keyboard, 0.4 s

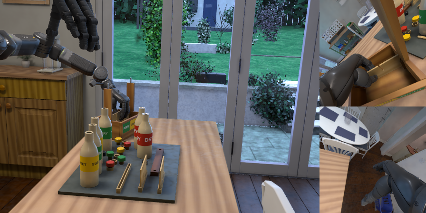R -169 34 664, 0 100 0, 85 0 -53, 96, tips 15 -12 123, 21 106 124, 4 106 125, -13 107 122, -28 104 102. L -169 419 1556, 5 100 -4, -93 6 37, 0, tips 15 -37 124, 24 -53 125, 6 -53 125, -10 -43 56, -22 -42 51. Base. Camera 494, 1 23 97, 100 -4 0

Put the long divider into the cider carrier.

R> a1 s1 L> a1 r1 s1 z6 thumb -1 6 1 index 0 -3 1 middle 0 -5 1
